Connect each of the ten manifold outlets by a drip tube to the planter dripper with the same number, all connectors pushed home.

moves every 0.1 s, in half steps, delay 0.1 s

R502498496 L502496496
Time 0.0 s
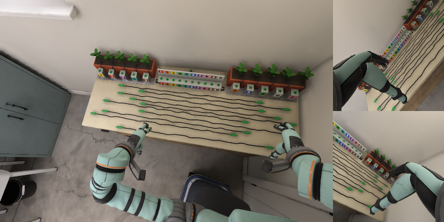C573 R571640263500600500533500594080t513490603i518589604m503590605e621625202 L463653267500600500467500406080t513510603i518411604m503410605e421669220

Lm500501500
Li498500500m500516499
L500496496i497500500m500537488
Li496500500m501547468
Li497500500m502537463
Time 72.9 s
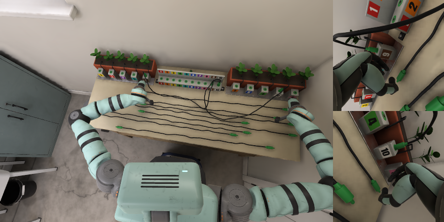C573 R640725315537593497518496598010t515523591i514556592m506536562e618655225 L438725351463592510482503402010t514477591i514444592m505464562e381673293

R500538502 L500540500
R500528500 L498530500
R498516498 L498516496
Rt500503500i501497500 L498506496t500498500i500503500
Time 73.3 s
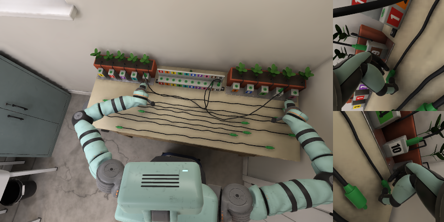C573 R640734315537593496519497598010t515523591i514556592m506536562e618659228 L438733351464593509482503402010t514477591i514444592m505464562e382678293

R498498498t500505500i501495500 Lt501496500i501505500
Li501505500
Ri500495500 Lt500497500i500505500
Rt500497500i500499500 Lt500498500i500505500
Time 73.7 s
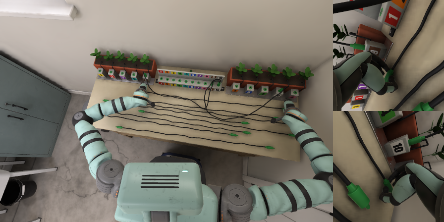C573 R640734315537593496519497598004t515527591i515551592m506536562e618659228 L438734351464593509482503402004t515474591i515449592m505464562e382678293

Rt500502497i501495497m500500499 Lt500501499i500502499
R498498498t501508495i502491494m500500498 Lt500495496i501506496m500500498
Rt501513493i502489493m500500497 Lt501489494i502510493m500500497
L498498498t501487493i502511493
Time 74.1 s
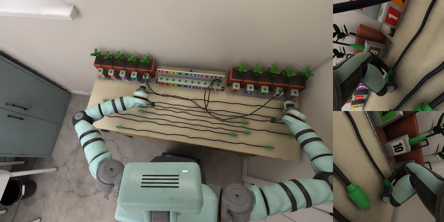C573 R640734315537593496519497598002t515528589i515549590m506536560e618660228 L438734351464593509482503402003t515473590i515451591m505463560e382678293

Rt501508497i501492497m500500497 Li503513493m500500497
Rt501504500i501495499 Lt502487494m500500497
Rm500500497
Rt501504499 Lm500500497
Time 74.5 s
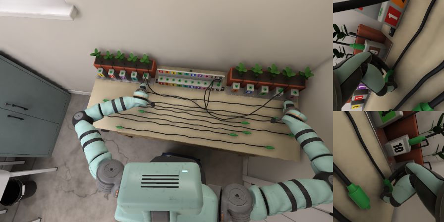C573 R640734315537593496519497598002t515528590i515549592m506536557e618659228 L438734351464593509482503402002t515473590i515452592m506463557e382678293

Ri501495497m500500497
L498498498500500498500
R498492498503498506500 L498492498501506490500m500500498
R498486498507496513500m500501498 L498484498502512482500
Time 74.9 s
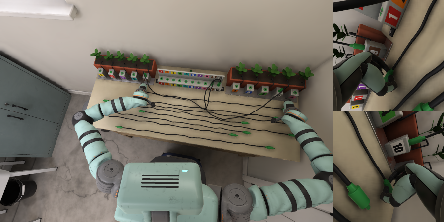C573 R640734315535593497518496598002t515528590i515549591m506536554e618659227 L438733351467594510481504402002t515473590i515452592m506463555e381678292

R498480498510494517500 L496476498503518472500
R498476498514494521500 L494470497504524464500
R496472502518494526500 L496460498504528458500m500499499
R494470503521496528500 L500454498503528454500
